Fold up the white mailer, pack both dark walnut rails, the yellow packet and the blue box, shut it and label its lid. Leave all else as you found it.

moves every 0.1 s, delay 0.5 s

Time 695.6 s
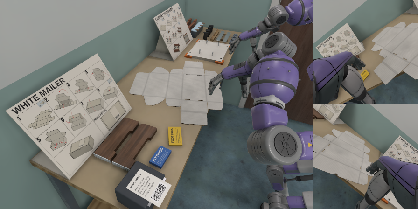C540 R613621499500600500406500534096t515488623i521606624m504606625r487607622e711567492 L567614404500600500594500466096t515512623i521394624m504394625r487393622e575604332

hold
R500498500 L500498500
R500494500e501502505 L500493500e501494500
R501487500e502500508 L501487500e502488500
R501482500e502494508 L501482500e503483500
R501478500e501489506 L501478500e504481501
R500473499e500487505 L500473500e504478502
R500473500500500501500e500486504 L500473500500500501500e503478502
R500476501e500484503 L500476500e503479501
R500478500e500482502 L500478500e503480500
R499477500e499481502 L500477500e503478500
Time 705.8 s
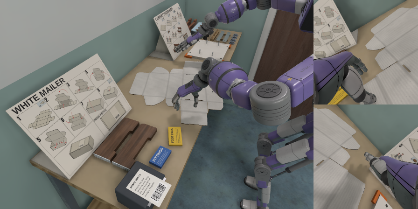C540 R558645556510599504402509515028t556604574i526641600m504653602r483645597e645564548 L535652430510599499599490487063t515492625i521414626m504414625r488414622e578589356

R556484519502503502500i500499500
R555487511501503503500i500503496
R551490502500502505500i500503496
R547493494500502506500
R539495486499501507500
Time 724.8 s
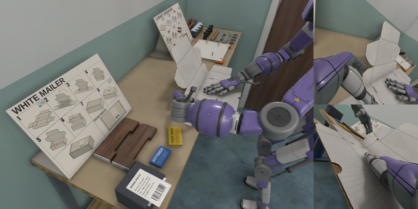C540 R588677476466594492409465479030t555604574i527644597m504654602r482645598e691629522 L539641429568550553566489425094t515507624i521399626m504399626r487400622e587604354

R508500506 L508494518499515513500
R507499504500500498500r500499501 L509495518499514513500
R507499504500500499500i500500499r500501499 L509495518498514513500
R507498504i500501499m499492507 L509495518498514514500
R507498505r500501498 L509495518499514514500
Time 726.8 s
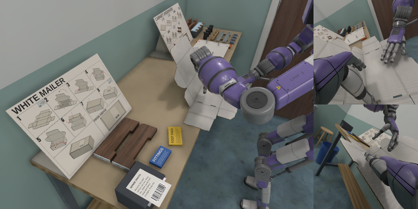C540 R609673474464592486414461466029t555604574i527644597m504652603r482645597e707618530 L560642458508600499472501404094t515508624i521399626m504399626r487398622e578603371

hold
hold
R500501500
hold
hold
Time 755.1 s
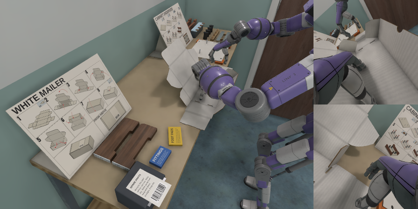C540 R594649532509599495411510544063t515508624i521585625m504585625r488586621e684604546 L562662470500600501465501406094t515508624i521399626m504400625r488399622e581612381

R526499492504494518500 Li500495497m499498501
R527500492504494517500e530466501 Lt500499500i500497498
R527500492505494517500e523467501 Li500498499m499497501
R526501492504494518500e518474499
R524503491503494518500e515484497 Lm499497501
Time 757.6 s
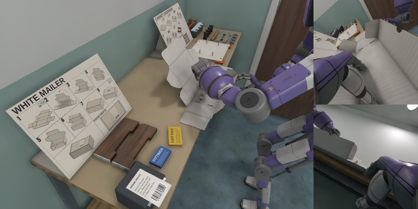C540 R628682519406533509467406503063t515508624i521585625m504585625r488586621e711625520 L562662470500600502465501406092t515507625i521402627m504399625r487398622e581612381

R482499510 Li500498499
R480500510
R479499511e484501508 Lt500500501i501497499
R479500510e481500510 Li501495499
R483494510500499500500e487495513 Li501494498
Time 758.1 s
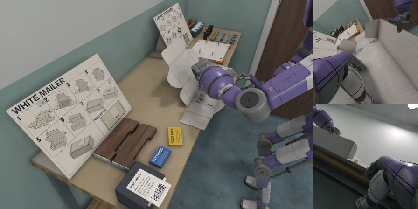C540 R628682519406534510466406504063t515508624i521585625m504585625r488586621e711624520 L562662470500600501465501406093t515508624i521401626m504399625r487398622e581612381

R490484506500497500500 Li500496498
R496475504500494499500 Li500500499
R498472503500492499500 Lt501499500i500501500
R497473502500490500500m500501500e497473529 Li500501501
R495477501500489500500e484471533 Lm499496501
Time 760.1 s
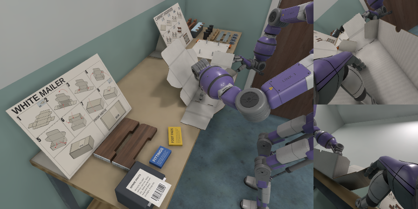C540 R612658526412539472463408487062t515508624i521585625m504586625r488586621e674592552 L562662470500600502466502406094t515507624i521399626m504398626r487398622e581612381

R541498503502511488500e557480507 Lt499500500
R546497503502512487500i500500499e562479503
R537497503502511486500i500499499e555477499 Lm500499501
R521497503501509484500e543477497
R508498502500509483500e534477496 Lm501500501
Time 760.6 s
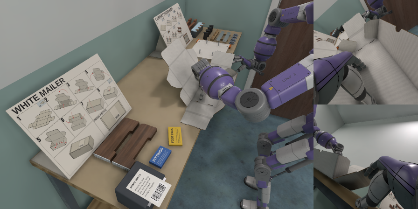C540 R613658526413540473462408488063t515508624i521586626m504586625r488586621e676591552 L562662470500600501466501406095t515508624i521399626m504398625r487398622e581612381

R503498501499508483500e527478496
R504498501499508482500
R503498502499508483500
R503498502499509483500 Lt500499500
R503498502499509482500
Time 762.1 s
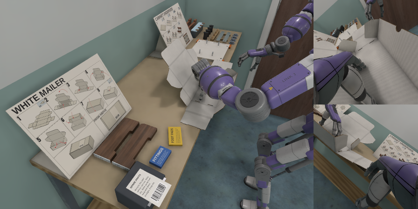C540 R637657530469595505407468520063t515508624i521586625m504585625r488586621e719566549 L562662470500600502466501406094t515508624i521399626m504398625r487398622e581612381

R495509491497501498500
R491517482493502496500
R488521477490502495500
R488520477490502496500
R489520477491502496500 Lt500498500m500502501
R490519479491502496500
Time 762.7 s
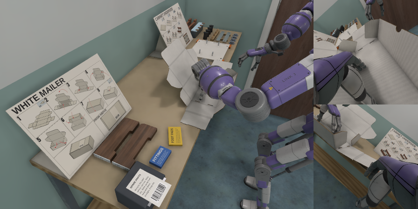C540 R638657530478597505406477524063t515508624i521586625m504585625r488586621e719565549 L562662470500600502466501406094t515508624i521399626m504398625r487398622e581612381

R493512486 Lt501497501
R497504495 Lt501497501
hold
hold
hold
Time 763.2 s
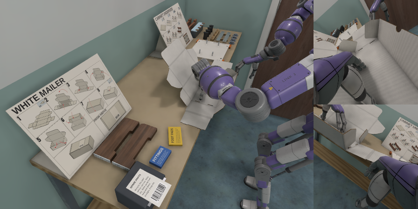C540 R633667519485598491405488530063t515508624i521586625m504585625r488586621e708574553 L562662470500600502466502406094t515507624i521399626m504398625r487398622e581612381

Re505503498 Lm501502500
Re509504497
Re509505496
Re508505496
Lm501503501
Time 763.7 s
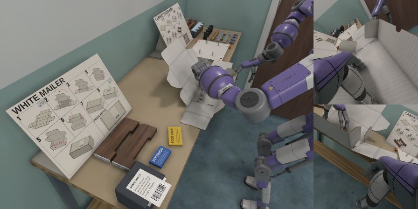C540 R631670515487598486405491531063t515508624i521586625m504585625r488586621e704578554 L562662470500600502466501406092t515505625i521399626m504398625r487398622e581612381

Re507504497
Re509505496
Re509506495
Re508506495 Lm501503502
Re508506495
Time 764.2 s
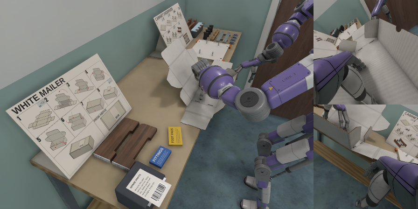C540 R631670515487598486405491531063t515508624i521586625m504585625r488586621e707579552 L562662470500600501466501406092t515505625i521399626m504398625r487398622e581612381

Re508506495
Re509507494
Re511508493
Re512509492
Re513510490
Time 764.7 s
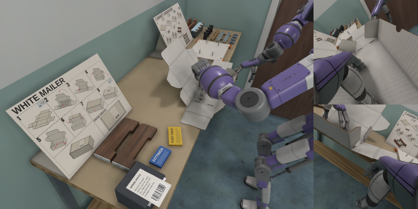C540 R631670515487598486405491531063t515508624i521586625m504585625r488586621e711582550 L562662470499600501466501406092t515505625i521399626m504398625r487398622e581612381

Re514512488 Lm500503501
Re515514486
Re516516484
Re517517481
Re517518479
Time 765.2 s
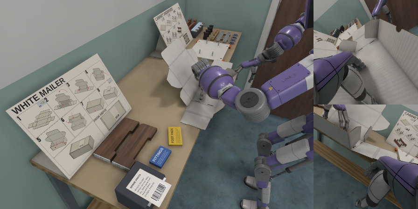C540 R631670515487598486405492531063t515508624i521586625m504585625r488586621e716586547 L562662470500600502466501406091t515505625i521399626m504399625r487398622e581612381

Re517520476
Re516522473
Re514521474
hold
Lm501503500
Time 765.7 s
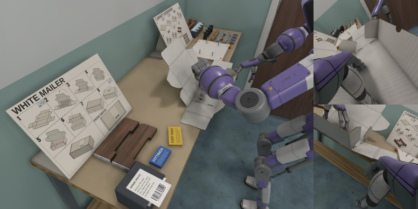C540 R631670515487598486405491531063t515508624i521586625m504585625r488586621e724593540 L562662470500600502466501406091t515505625i521399626m504399625r487398622e581612381

Lt500499500
hold
hold
R500500501494499504500
R501499503489499508500
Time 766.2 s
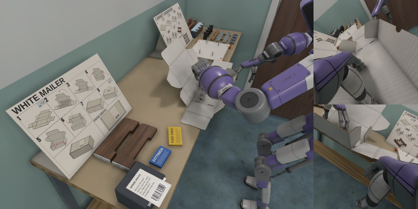C540 R631670515487598486405492531063t515508624i521586625m504585625r488586621e731602528 L562662470500600502466501406091t515505625i521399626m504399625r487398622e581612381

R502498505487499510500 Lm501504502
R501498504487499511500
R501498504487498511500
R501499504487498511500
R501499504487499511500
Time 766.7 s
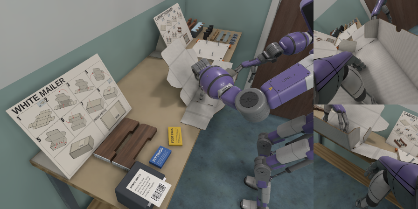C540 R631670515483597481405489531063t515508624i521586625m504585625r488586621e731600529 L562662470500600501466501406091t515505625i521399626m504398625r487398622e581612381

R500499503489499511500
R501501502496498513500
R500503501505498515500
R500504499510499516500
R500504499511499516500
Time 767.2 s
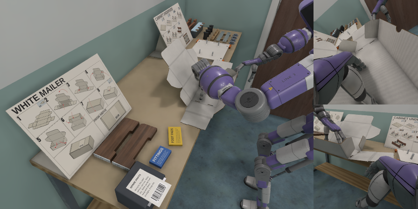C540 R631668516467585460408479532063t515508624i521586625m504585625r488586621e731592535 L562662470500600502466501406091t515505625i521399626m504399625r487398622e581612381

R500505499511499516500
R500505500511499515500
R499506500511500515500
R499507500512502515500
R499508499512504514500 Lm501503501
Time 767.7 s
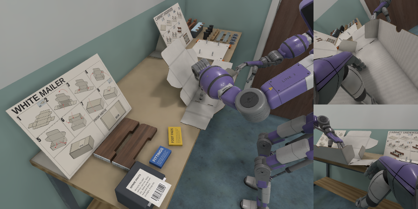C540 R631669517448575460415456528063t515508624i521586625m504585625r488586621e732596532 L562662470500600502466501406091t515505625i521399626m504399625r487398622e581612381

R500508499512505514500
R499508499511505514500
R499509500511505514500
R498514502510507513500
R497519503509510513500
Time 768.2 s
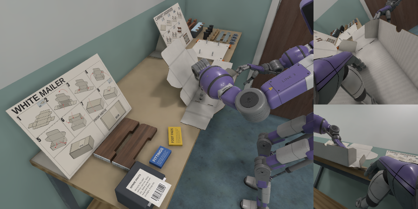C540 R630671517428565475431430516063t515508624i521586625m504585625r488586621e734608520 L562662470500600502466501406091t515505625i521399626m504399625r487398622e581612381

R496522503508511513500
R496521503508510513500
R497513502505506508500
hold
R500501500 Lm501503500
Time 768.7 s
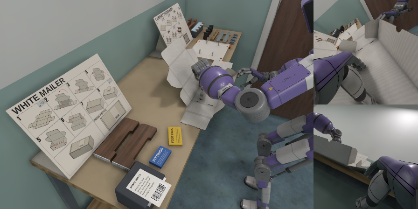C540 R629676518412548495452413507063t515508624i521586625m504585625r488586621e730621506 L562662470500600502466501406091t515505625i521399626m504399625r487398622e581612381

hold
R499501501
R492500504
R485499508
R480499510
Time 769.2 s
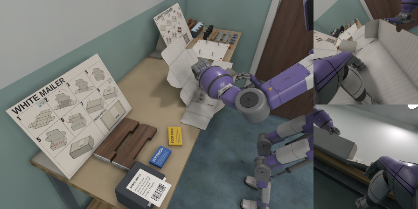C540 R627682519406534509466406504063t515508624i521586625m504585625r488586621e719631497 L562662470500600502466501406091t515505625i521399626m504399625r487398622e581612381

R480500510 Lm501504502
R480500510
R481497509
R487488507500498500500
R494478505500496500500
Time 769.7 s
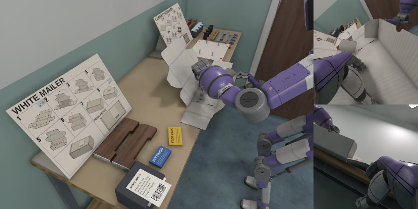C540 R624682521406534509466406504063t515508624i521586625m504585625r488586621e717632497 L562662470499600501466501406091t515505625i521399626m504399625r487398622e581612381

R498472504500493499500
R498471503500490499500
R496470502500486498500 Lm500504501
R494471502500482498500
R493472502500480497500
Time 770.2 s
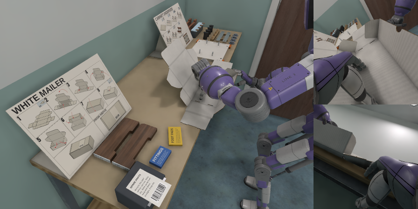C540 R615679526406534508466406503063t515508624i521586625m504585625r488586621e711633501 L562662470500600502466501406091t515505625i521399626m504399625r487398622e581612381

R493474502501480497500
R494476501501479496500m500501500 L501506498m501503501
R494478500501479496500
R491479500502479496500i499501500
R487481499502480497500
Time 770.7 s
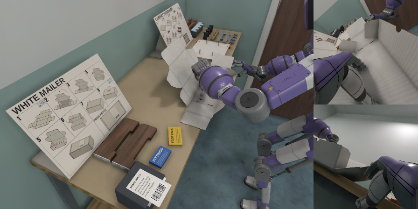C540 R613664526408537486463407495063t515508624i521586625m504585625r488586621e718625514 L562662470500600502466501406091t515505625i521399626m504399625r487398622e581612381

R483482498502480497500
R481484496501480498500i500502500
R479485495502479498500
R479488493502480498500
R479490491502480498500i501503500
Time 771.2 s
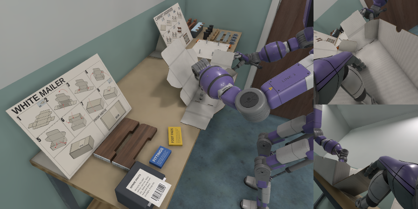C540 R610653525422544456462410478062t515508624i521584625m504586625r488586621e712614532 L562662470500600502466501406091t515505625i521399626m504399625r487398622e581612381

R480492488501480498500
R480492485502482498500
R479494482502486499500
R477496476503492499500i500502501
R477498473503497498500
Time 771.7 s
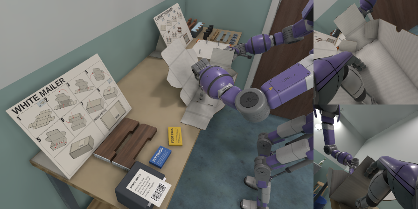C540 R601645521444548433469412463063t515508624i521585625m504586625r488586621e695611540 L562662470500600502466501406091t515505625i521399626m504399625r487398622e581612381

R480499475507501497500i499500500
R484500482510503497500
R489501488515503495500 Lm501502501
R492502493518504495500
R493502495519505496500i500499500m500499500
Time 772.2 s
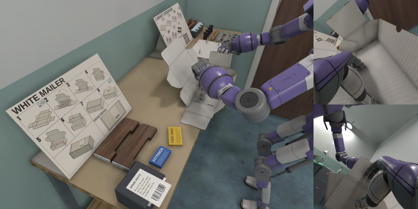C540 R591642511463552423477415453064t515508624i522587626m504586625r488586621e676612540 L562662470500600502466501406091t515505625i521399626m504399625r487398622e581612381

R494503496520505496500
R493503496520505497500
R494503496520505497500i499497500
R494505495520504498500
R495506496520503498500i499496500
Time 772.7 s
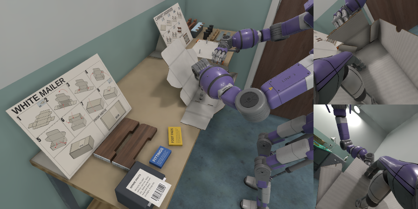C540 R585643505464570439469429437064t515508624i521588625m504586625r488586621e676609543 L562662470500600502466501406091t515505625i521399626m504399625r487398622e581612381

R495508496520503498500i500496500
R495508497519503499500
R497507498513502499500
Ri501494501
Ri501493501
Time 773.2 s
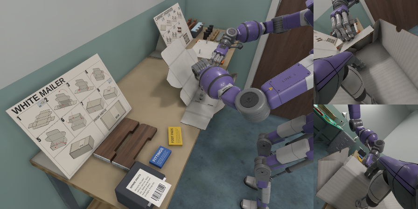C540 R582645503464589470461457419063t515508624i521587625m504585625r488586621e677600548 L562662470500600502466501406091t515505625i521399626m504399625r487398622e581612381

hold
R500510502501500498500i501492501 Lt501499500m501504500
R503507505495499498500
R506503509488497498500i501491501
R508497510484497499500
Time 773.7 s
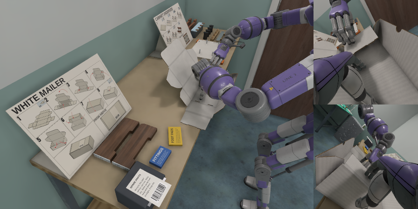C540 R581645503464593490458474413064t515508624i520588625m504585625r488586621e675594551 L562662470500600502466501406091t515504625i521399626m504398625r487398622e581612381

R510493512482497499500
R515494519484496499500i501497500
R519496527486496498500i501498500 Lm501504502
R522497533490496497500i500499500
R524496536493496497500i500500499
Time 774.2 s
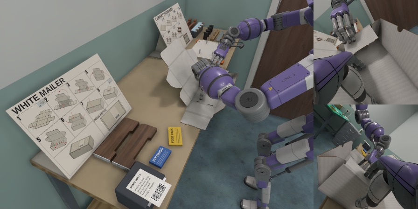C540 R582646504465591478459464416062t515508624i521584626m504585625r488586621e676596550 L562662470500600501466501406092t515505624i521399626m504399625r487398622e581612381

R523491538497496496500i500501499
R521486537501497495500i500503500
R516479531504499494500i499504500
R512474524506500493500
R506465513509501493500
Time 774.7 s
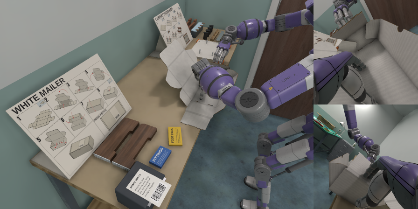C540 R590643514469585457462447424060t515508624i522581626m504585625r488586621e681598550 L562662470500600501466501406091t515504624i521399626m504399625r487398622e581612381

R499459503512503493500i500501500 Lm501503501
R496453498514504493500
R496456498513504493500
R498472499
R499490500502501498500
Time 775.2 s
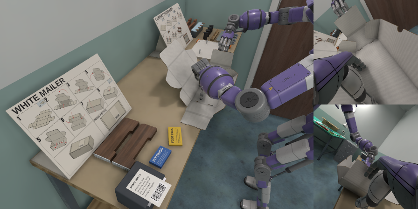C540 R600633531479589459459454421062t515508624i521585625m504585625r488586621e686590553 L562662470500600502466501406090t516504624i521399626m504399625r487398622e581612381

Lm500503501
R499500500500500500500
hold
Le507508505
Lm501502501e515518510
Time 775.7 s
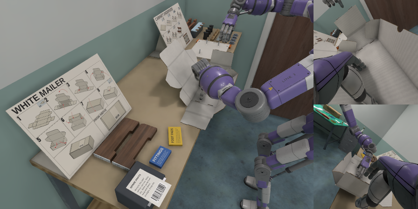C540 R600615532487597478451474416062t515508624i521585625m504585625r488586621e687579556 L562662470500600502466501406090t516504624i521399626m504399625r487398622e581612381

Le521525514
Lm501502500e523526517
Le523524519
Le524522522
Le525520524
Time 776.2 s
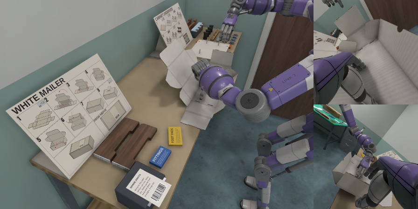C540 R599615532487597478451474417062t515508624i521585625m504585625r488586621e687579556 L562662470500600502466501406090t516504625i521399626m504399625r487398622e582613382

Le525517525
R500501500 Le525515528
Le520511523
hold
Lm501503502
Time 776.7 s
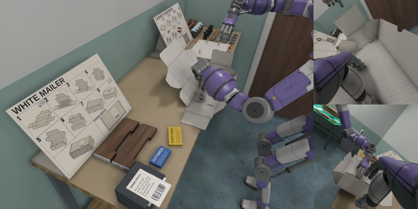C540 R600615532487597478451474417062t515508624i521585625m504585625r488586621e687579556 L562662470500600501466501406090t516504624i521399626m504399625r487398622e593625390

hold
hold
R491495483504501498500t500499500i500501500m500502500r500501500 L503490495e493497492
R482490466508502495500t500493500i500507500m500507500r500507500 L504473491t500504498i500495498m500497501r500495500e485492483
R477487455510502494500t500488500i500512500m500513500r500512500 L503460489499499500500t500507499m500494500e481489480
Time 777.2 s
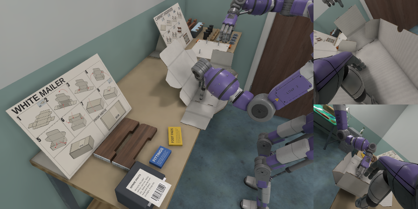C540 R600615532487597478451474417062t515508624i521585625m504585625r488586621e687579556 L562662470499600501466501406090t515504624i521399626m504399625r487398622e603631401

R477490455509502495500t500486500i500513500m500514500r500512500 L503459487499497500500t499508499i500496499m499494499
R475499455507501496500i500509500r500509500 L501460482500492499500
R472507454504501497500 L498460476500486499500e494495480
R472513454503500498500 L496464471500483498500e492493472
R474514458503500499500 L496468472501483497500m500499500e491490469
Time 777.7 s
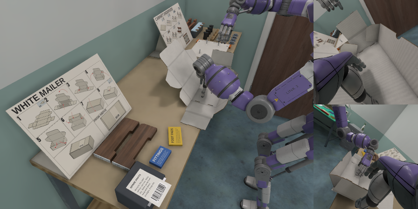C540 R595612523491598485449483416070t515504625i521589626m504589625r488590622e683579556 L563654468499600500466500406093t516505624i521397625m505399627r487395622e600630397

R482517469 L497480476501483493500e495492471
R490520480501500500500 L497491480502483490500
R495522487501500500500 L498499482502484488500
R495522488501500499500 L497500482502484488500
R494522487501500499500 L497500481502484488500
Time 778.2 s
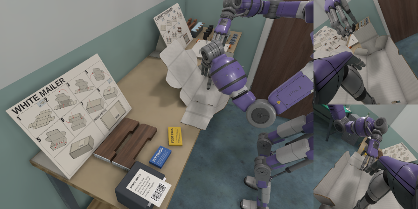C540 R582614500498600495447495415094t515492624i521601626m504601625r488601622e662581553 L562635457501600500486500401096t515512623i521394624m504394626r487393622e595626387

R494522487502500499500 L497500480503484488500
R495521486 L498500480503484488500
R495521486501500500500 L498500481502483488500
R494521487501500500500e491506493 L498500481502483488500
R495522489502500499500 L497501481503484488500
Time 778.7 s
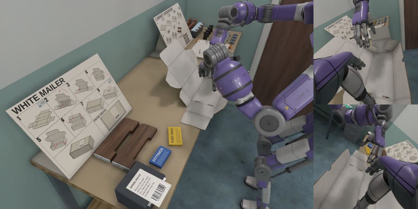C540 R577625491499600498447498415094t515492624i521601626m504601625r488601622e653585548 L562630447518598506516503401096t515512623i521394624m504394626r487393622e596625377

R496522493 L496504481505484489500
R499522496 L496507483507484491500
R500521499 L496509484508483492500
R500521499 L496509485509483492500
R499521499 L496509485509484492500e525511501
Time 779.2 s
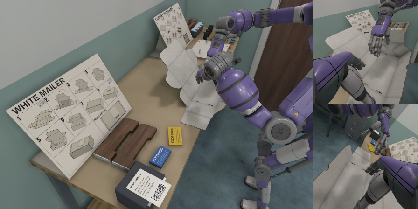C540 R574636484500600500447500415094t515492624i521601626m504601625r488601622e648590544 L561630437534592519545502411096t515512623i521394624m504394626r487393622e602627371

R499522498 L496509484509484491500e525510503
R500522499 L497509484509484491500
R500521499 L497508484508484492500
R500522499 L497509484508483492500
R499520499 L497509485509484492500
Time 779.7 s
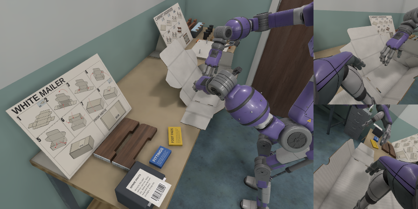C540 R574645483501600501447502415094t515492624i521601626m504601625r488601622e647594541 L559633430540583539567503426096t515512623i521394624m504394626r487393622e613631367

R500514500 L498512492510485494500
R500508500 L500514498510485496500
R500504500 L501515501510485497500e531507514
R500504500 L501515502510485497500e531504508
R500504500 L501516502510485497500e531502504
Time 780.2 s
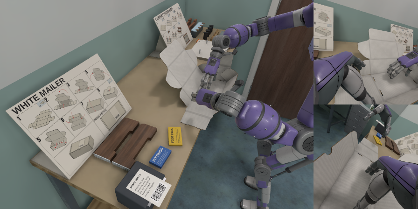C540 R573658482501600501447501415094t515492624i521601626m504601625r488601622e647599539 L557637422535567565587501451096t515512623i521394624m504394626r487393622e626636368

R500505500 L502516502511485498500e531500504
R501506501 L502516501511484498500e530499505
R501507501m499501501 L501515501510485497500e527498506
R501507501 L501510501506490498500e517499504
L500504501
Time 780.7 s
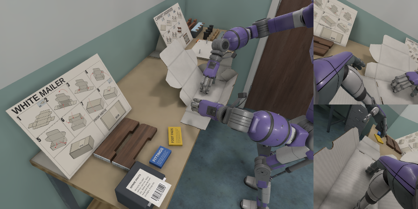C540 R573661482501600501447501415094t515492624i521601626m504601625r488601622e647601537 L556643422519551584597501477096t515512623i521394624m504393626r487393622e640639373

Rm499502502
hold
hold
Rm498502501
Rm498503501 L498500500
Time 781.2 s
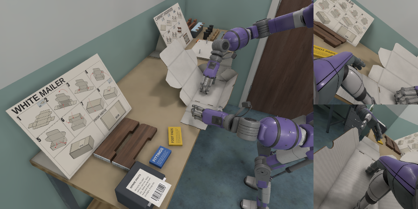C540 R573661481499600500447499415094t515492624i521601626m505600624r488601622e648602537 L557649423501538593600500499096t515512623i521394624m504393626r487393622e654639376

Rt500501500 L498500501501500500500
hold
hold
L499500500
Rm498504501
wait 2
